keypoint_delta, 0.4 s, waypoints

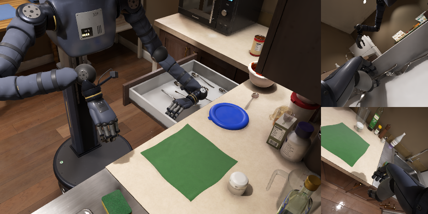R -134 718 719, 0 100 0, 66 0 -76, 34, tips 15 22 125, 21 71 126, 4 71 125, -12 72 122, -27 74 109. L 111 946 1085, -53 71 -47, 52 71 47, 16, tips 15 -32 125, 21 -62 125, 4 -62 125, -13 -63 121, -28 -65 109. Base. Camera 1741, 4 63 77, 100 -7 0

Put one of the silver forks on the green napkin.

R500500500502500497497500503t500500500i500500500r500499500l500500500 L493506495505505504500500499t500500500i500500500m500500501r500500500l500500500 B500500501
